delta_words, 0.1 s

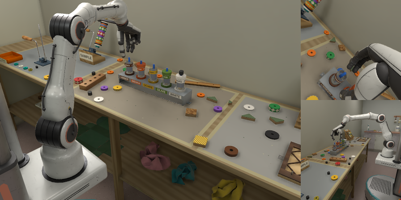R -132 501 1415, 1 100 0, 35 -1 94, 65, tips 21 23 176, 34 110 178, 9 110 177, -14 57 93, -30 55 84. Base. Camera 1518, 0 50 86, 100 -1 0

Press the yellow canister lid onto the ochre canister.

R left 53 down 8 away 9 ccw 4 open 1t500500500i500500500m500500500r500500500l500500500 B500500500
